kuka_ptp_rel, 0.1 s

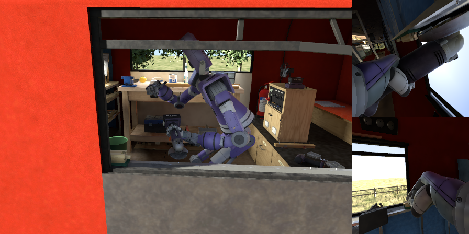R joints 61 44 -12 121 107 -54 3, 453 -62 996, -14 83 -54, 66 49 57, 0, tips 21 44 80, 18 48 125, 6 43 74, -10 40 66. L joints 6 30 -24 124 67 64 137, 375 271 878, 33 39 86, -93 -1 36, 0, tips 19 -41 117, 23 -68 122, 4 -30 96, -8 -31 95. Torso joints 298. Base. Camera 549 1499 1293, -15 -95 -28, -99 15 1

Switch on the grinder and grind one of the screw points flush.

; hold
